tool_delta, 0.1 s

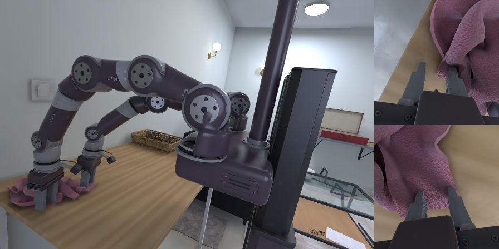R -356 440 686, -11 99 -2, -3 2 100, 36. L -416 441 545, -4 100 1, 3 -1 100, 36. Base. Camera 463, 3 19 98, 99 -14 0

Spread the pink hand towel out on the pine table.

R499501502 L499498491500500500501 B500500500
